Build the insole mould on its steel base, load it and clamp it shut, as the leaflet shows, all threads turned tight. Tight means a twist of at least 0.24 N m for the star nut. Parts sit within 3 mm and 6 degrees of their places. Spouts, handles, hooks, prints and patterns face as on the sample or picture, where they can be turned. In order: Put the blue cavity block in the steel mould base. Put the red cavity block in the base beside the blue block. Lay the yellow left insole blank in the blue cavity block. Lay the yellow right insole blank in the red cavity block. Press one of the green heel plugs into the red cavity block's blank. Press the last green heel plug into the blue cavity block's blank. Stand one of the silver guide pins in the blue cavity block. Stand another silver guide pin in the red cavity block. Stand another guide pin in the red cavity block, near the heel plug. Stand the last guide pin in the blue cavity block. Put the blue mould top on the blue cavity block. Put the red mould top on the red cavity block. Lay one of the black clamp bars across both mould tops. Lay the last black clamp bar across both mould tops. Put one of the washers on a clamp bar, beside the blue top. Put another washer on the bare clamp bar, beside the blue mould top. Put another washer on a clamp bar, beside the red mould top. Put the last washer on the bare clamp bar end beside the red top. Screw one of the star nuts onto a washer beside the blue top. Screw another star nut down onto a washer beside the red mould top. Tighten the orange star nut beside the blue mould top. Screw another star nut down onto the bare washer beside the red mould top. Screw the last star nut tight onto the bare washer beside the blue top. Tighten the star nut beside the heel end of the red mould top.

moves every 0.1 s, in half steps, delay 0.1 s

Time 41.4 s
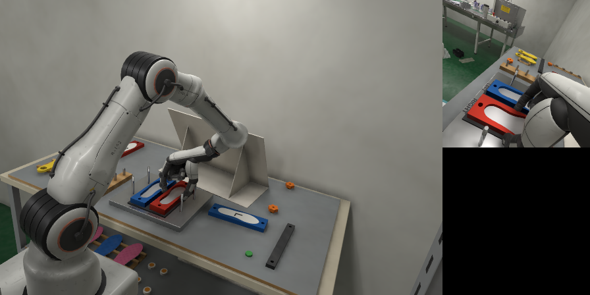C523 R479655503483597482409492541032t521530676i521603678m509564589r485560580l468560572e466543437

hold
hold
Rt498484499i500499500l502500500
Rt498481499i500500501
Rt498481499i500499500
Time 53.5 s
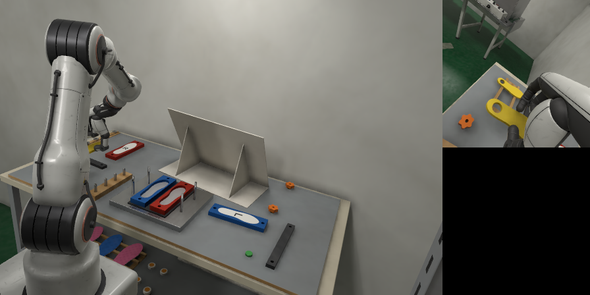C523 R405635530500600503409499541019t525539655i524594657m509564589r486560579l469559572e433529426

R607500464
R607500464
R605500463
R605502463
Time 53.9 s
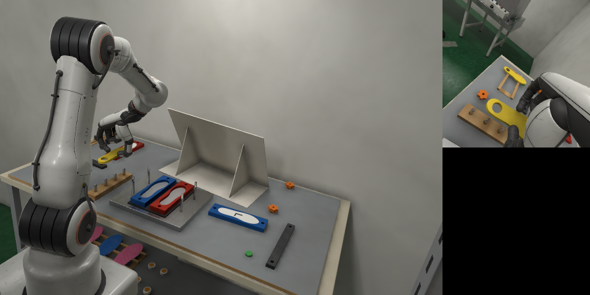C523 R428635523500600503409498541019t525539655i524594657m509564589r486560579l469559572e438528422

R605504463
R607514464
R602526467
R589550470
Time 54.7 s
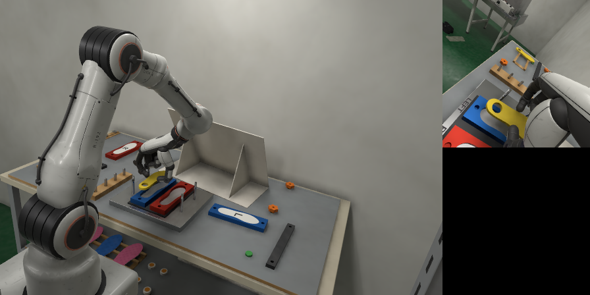C523 R460652512500600502409499541019t525539655i524594657m509564589r486560579l469559572e450532427

R501514496
hold
hold
hold
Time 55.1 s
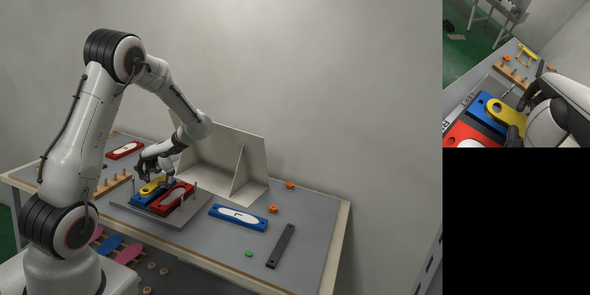C523 R460654512500600502409500541019t525539655i524594657m509564589r486560579l469559572e451532428

R502502499499500498500
R502506499497498495500
R502506500499498496500
R500506498
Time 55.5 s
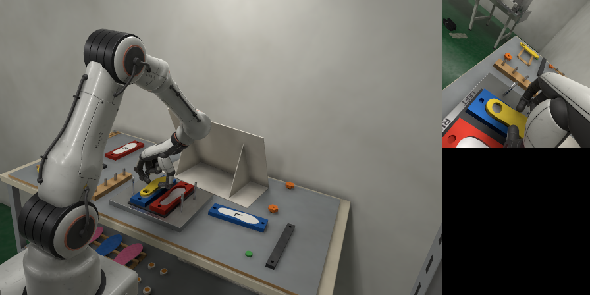C523 R461656512503600500408503540019t525539655i524594657m509564589r486560579l469559572e451532429

R500506498
R500506498
R500506498
R500504498
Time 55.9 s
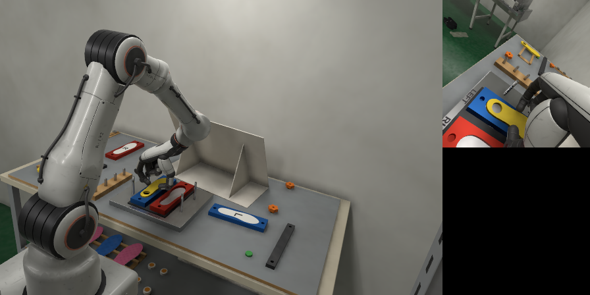C523 R461657512503600500408503540019t525539655i524594657m509564589r486560579l469559572e451533429

R500502498t499509496r499501500
hold
R500498498
hold
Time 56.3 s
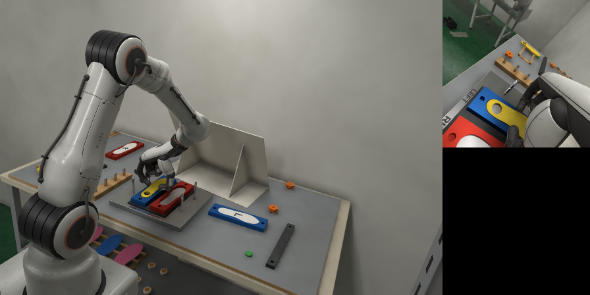C523 R461657512503600500408502540019t524539655i524594656m509564589r485561580l469559572e451533429

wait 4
Rt500508497i501493498
R499498498t500504499i500497499
Rt500499500i500501500
hold
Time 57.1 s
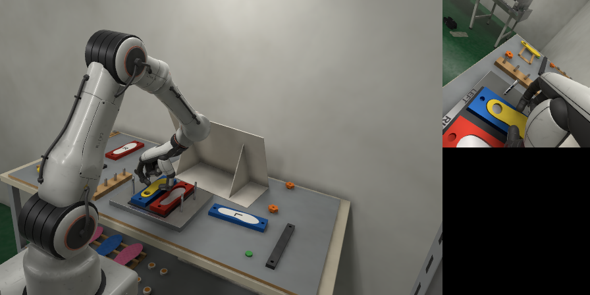C523 R461657512503600501408503540019t524539655i524594656m509564589r485561580l469559572e451533429

Rt500498500i500502500
Rt500497500i500503500m500499505r500499502l501498503
Rm500498507l501498505
Rr500499502
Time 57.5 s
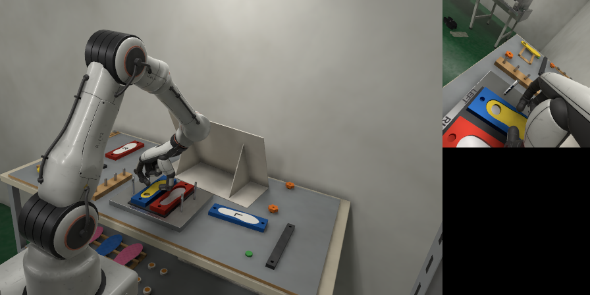C523 R461657512503600500408503540022t524537655i524596656m509564592r485560581l469558574e451533429

Rr500499502
Rr500499503
hold
hold
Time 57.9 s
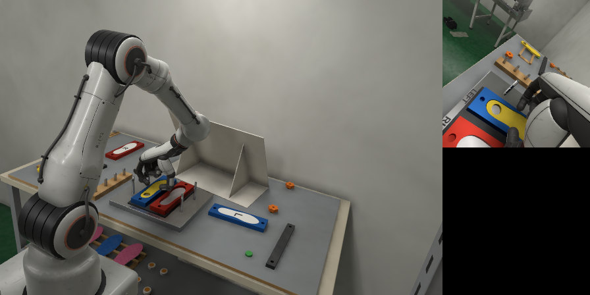C523 R461657512503600500408503540023t524535655i524597656m509562596r486559584l469557577e451533429

Rr500500501
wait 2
R500488498
R499472498
R478462507m500500504r500500503l500500502
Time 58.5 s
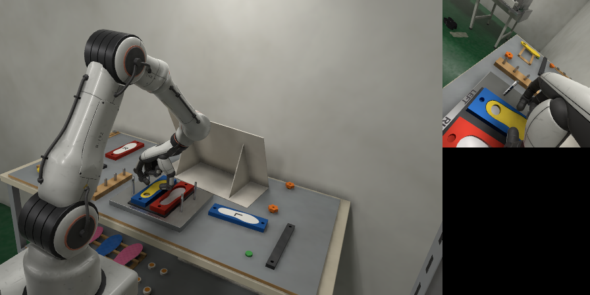C523 R461654512503600501408503540023t524535655i524597656m509562596r486559586l469557577e450532428

R447460516i500501500m500499506l501498504
R420468526m500500507r500501504l501499505
R407480529m500500505r500500503l501499504
R402488530m500500503r500500503
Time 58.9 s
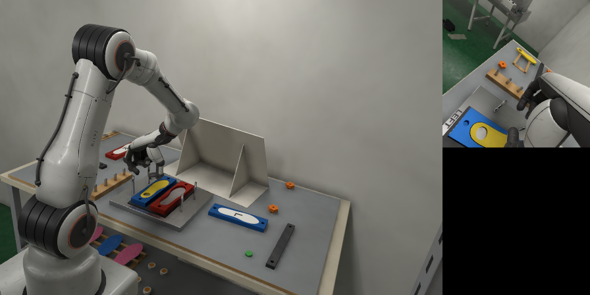C523 R443648518504600500408503540024t524535655i524598656m509562604r486559591l470556583e444530426

R402492530m500500502l500500502
R402496532501502502500r500499502
R402500532
R402500532
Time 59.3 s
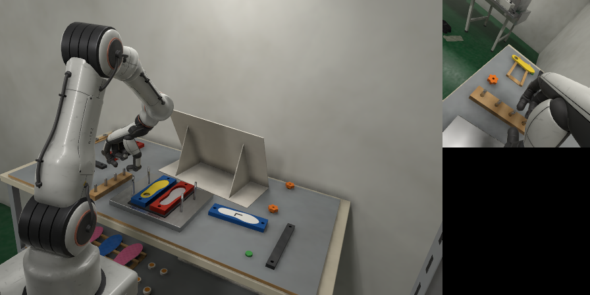C523 R424648525504600499409504541024t524535655i524598656m509562605r486558593l469556584e438531429

R402498530503500505500r500499501
R400498532l501500500
R402500532
R402498532
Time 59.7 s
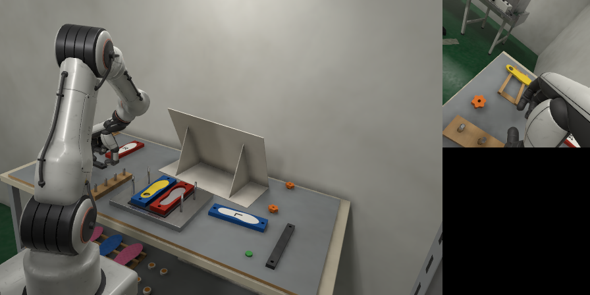C523 R403648533502600499409502541024t524535655i524598656m509562605r486557594l470556584e432533434

R402498532
R402500532
R402502530
R402504532
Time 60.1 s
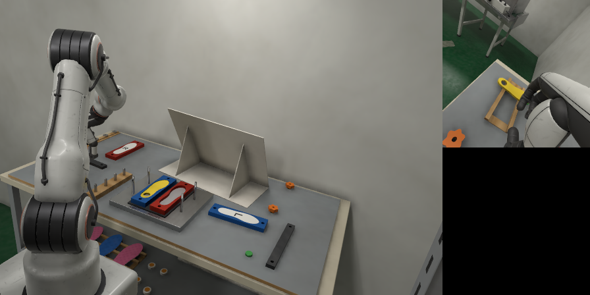C523 R381648540502600499409502541024t524535655i524598656m509562605r486557594l470556584e425537441

R404508533
R406520531503502505500
R411534528
R436544520
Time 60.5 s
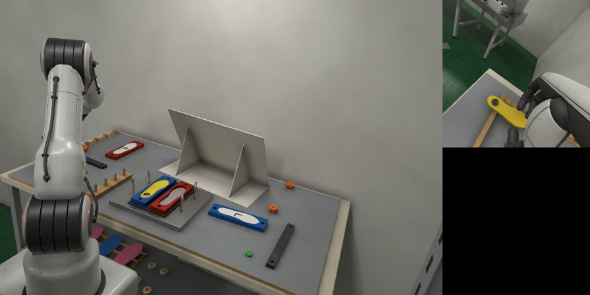C523 R361652547501600499409502541024t524535655i524598656m509562605r486557594l470556584e416544449

R469548509
R493534503
R500514500
hold
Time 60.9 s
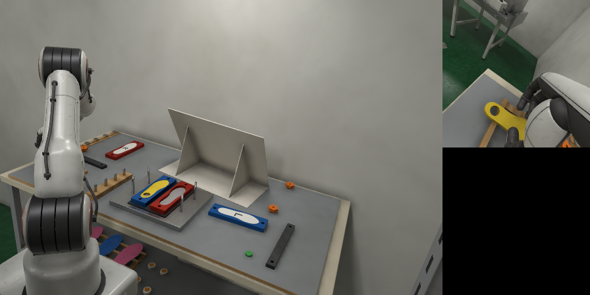C523 R356660549501600500409501541024t524535655i524598656m509562605r486557594l470556584e414548452

hold
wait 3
R502498499
hold
hold
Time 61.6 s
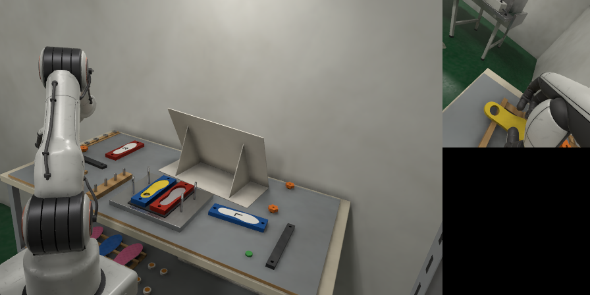C523 R357660549500600500409500541024t524535655i524598656m509562605r486557594l470556584e414548452

hold
R503500497502498500500
R503502497
R502504499
R500506498
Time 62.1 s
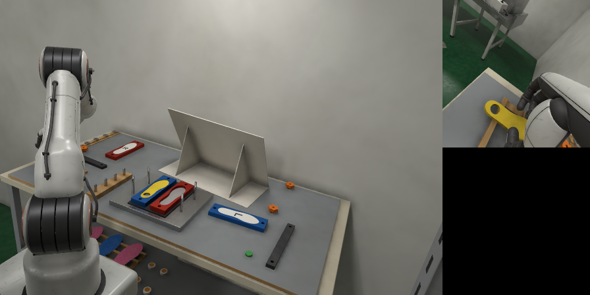C523 R357661549500600501409500540024t524535655i524598656m509562605r486557594l470556584e414548452

R500508498
R501508496
R501508496
R500506498
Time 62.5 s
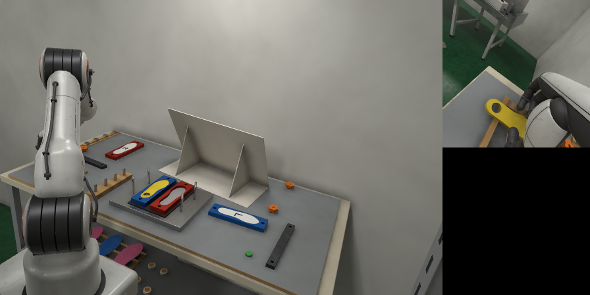C523 R357663549500600501409500540024t524535655i524598656m509562605r486557594l470556584e414548453

R500504498
hold
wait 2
Rt500504500i500496500
Rt500505500i500495500
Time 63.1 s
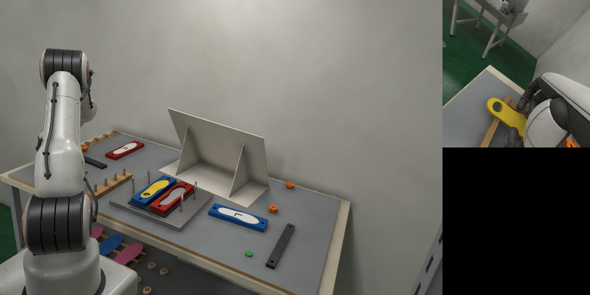C523 R357664549500600501409500540022t524536655i524597656m509562605r486557594l470556584e414549453

hold
Rt500503500i500495500
Rt500500499i500498499
Rt500503498i501495498m500500496r500501497l500500497
Rt501507497i502493497m500499495r500500496l501500496
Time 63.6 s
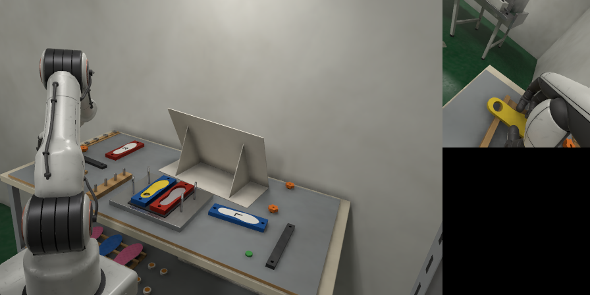C523 R357664549500600501409500540018t524538655i524594657m509562605r486557594l470556584e414549453

Ri501493497r500500496l501501496
Rt501509497i501491497m500500495r500500496l501501496
Rm500500495r500500496l501501496
Rr500501496
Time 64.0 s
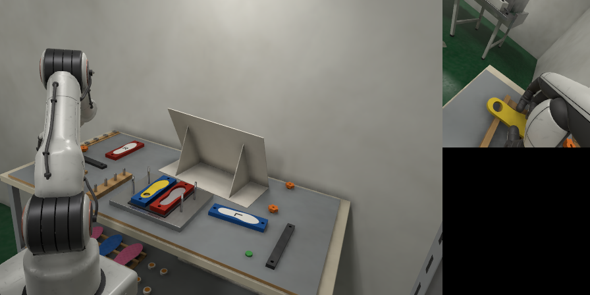C523 R357664549500600501409500540018t524538655i524593656m509561598r486557588l470557579e414549453

Rm500500496r500501496l500501497
Rm500500496r500501496l500501497
R503488497
R503464497m500501497r499501497l500501497
